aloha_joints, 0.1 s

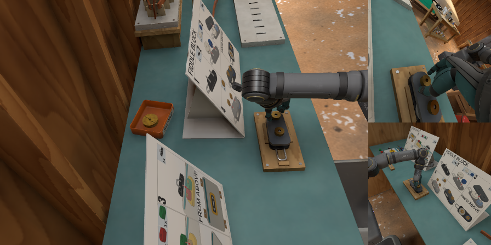R joints -43 68 -72 57 35 114 130, 494 50 65, -1 0 -100, -82 -57 0, 24, tips 12 14 104, 13 64 105, 6 36 59. Torso joints 462. Base. Camera 677 622 724, 10 -65 -76, -99 -2 -12
[-0.747, 1.195, -1.253, 0.989, 0.606, 1.982, 2.271, 0.30, 0.012, 0.014, 0.104, 0.013, 0.064, 0.105, 0.006, 0.036, 0.059, 0.462, 0.000, 0.000, 0.000]

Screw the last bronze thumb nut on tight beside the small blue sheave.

[-0.758, 1.192, -1.256, 1.002, 0.600, 1.969, 2.260, 0.30, 0.012, 0.013, 0.104, 0.013, 0.064, 0.105, 0.006, 0.037, 0.061, 0.462, 0.000, 0.000, 0.000]
